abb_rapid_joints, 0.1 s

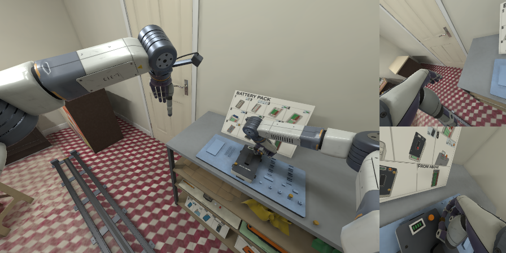R joints 89 64 -106 92 64 -100 137, 500 -499 39, 1 1 -100, -29 -96 -1, 3, tips 17 33 106, 19 58 108, 6 45 63, -10 43 56, -22 42 51. L joints 112 11 -84 82 -105 91 -110, 588 -39 341, 0 0 -100, -100 0 0, 96, tips 15 12 123, 21 -106 124, 4 -106 125, -13 -107 122, -28 -104 102. Torso joints 684. Base. Camera 135 -19 562, 79 -18 -58, -23 -97 0
T_ROB_R: MoveAbsJ [88.9,64.2,-105.5,91.9,63.7,-100.0,136.6], vmax, fine, tool0;
T_ROB_R: g_MoveTo 3.1;
T_ROB_R: Set_thumb [17.4,33.4,106.4];
T_ROB_R: Set_index [19.0,57.7,107.9];
T_ROB_R: Set_middle [6.4,45.3,62.5];
T_ROB_R: Set_ring [-10.3,43.2,55.8];
T_ROB_R: Set_little [-22.0,42.1,50.8];
T_ROB_L: MoveAbsJ [111.6,10.9,-83.9,82.1,-105.5,90.9,-109.8], vmax, fine, tool0;
T_ROB_L: g_MoveTo 96.0;
T_ROB_L: Set_thumb [15.0,12.0,123.1];
T_ROB_L: Set_index [21.1,-105.7,124.2];
T_ROB_L: Set_middle [4.0,-106.2,125.3];
T_ROB_L: Set_ring [-12.6,-106.9,121.5];
T_ROB_L: Set_little [-28.2,-104.4,102.2];
Set_torso [683.9];
Set_base [0.0,0.0,0.0];

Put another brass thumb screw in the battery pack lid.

T_ROB_R: MoveAbsJ [86.8,57.5,-102.7,77.8,76.0,-108.3,154.2], vmax, fine, tool0;
T_ROB_R: g_MoveTo 0.0;
T_ROB_R: Set_thumb [19.0,38.9,103.0];
T_ROB_R: Set_index [19.8,51.8,105.2];
T_ROB_R: Set_middle [6.5,44.4,63.1];
T_ROB_R: Set_ring [-10.6,42.7,55.6];
T_ROB_R: Set_little [-21.6,42.1,50.7];
T_ROB_L: MoveAbsJ [111.5,10.9,-83.9,82.0,-105.5,90.8,-109.8], vmax, fine, tool0;
